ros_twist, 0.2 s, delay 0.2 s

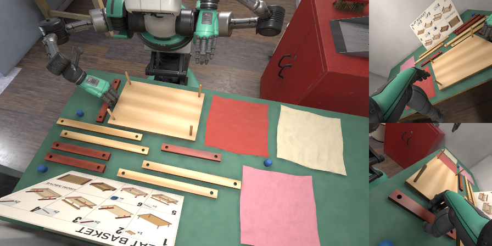R 549 -177 823, 0 1 -100, 6 100 1, 37, tips 15 21 124, 21 72 125, 4 74 125, -12 73 122, -28 74 109. L 411 200 998, 0 0 -100, -100 0 0, 96, tips 15 12 123, 21 -106 124, 4 -106 125, -13 -107 122, -28 -104 102. Base. Camera 1012 198 1511, -48 -4 -88, -10 99 1

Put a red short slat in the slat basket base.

right_twist: {linear: {x: 0.000, y: 0.000, z: 0.000}, angular: {x: 0.00, y: 0.00, z: 0.00}}
right_gripper: {position: 0.026}
right_thumb: {thumb_x: 0.000, thumb_y: 0.007, thumb_z: 0.000}
right_index: {index_x: 0.000, index_y: -0.014, index_z: 0.000}
right_middle: {middle_x: 0.001, middle_y: -0.018, middle_z: 0.001}
right_ring: {ring_x: 0.000, ring_y: -0.014, ring_z: 0.000}
right_little: {little_x: 0.000, little_y: -0.015, little_z: 0.000}
left_twist: {linear: {x: 0.000, y: 0.000, z: 0.000}, angular: {x: 0.00, y: 0.00, z: 0.00}}
left_gripper: {position: 0.096}
left_thumb: {thumb_x: 0.000, thumb_y: 0.000, thumb_z: 0.000}
left_index: {index_x: 0.000, index_y: 0.000, index_z: 0.000}
left_middle: {middle_x: 0.000, middle_y: 0.000, middle_z: 0.000}
left_ring: {ring_x: 0.000, ring_y: 0.000, ring_z: 0.000}
left_little: {little_x: 0.000, little_y: 0.000, little_z: 0.000}
cmd_vel: {linear: {x: 0.000, y: 0.000}, angular: {z: 0.00}}
